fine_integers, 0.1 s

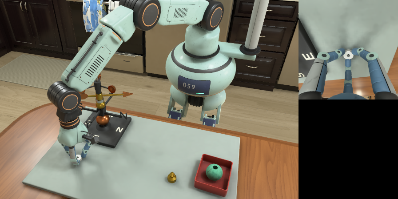R 566 -296 30, 1 0 -100, 79 -61 1, 23, tips 0 -18 148, 16 9 148, -19 11 148. Base. Camera 1069 143 720, -76 -27 -59, -33 94 -1
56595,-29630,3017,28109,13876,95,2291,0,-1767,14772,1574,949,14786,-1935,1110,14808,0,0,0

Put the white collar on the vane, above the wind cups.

56611,-29565,2840,28147,13903,127,638,0,-867,14272,374,249,14086,-535,311,14108,-4,-3,1
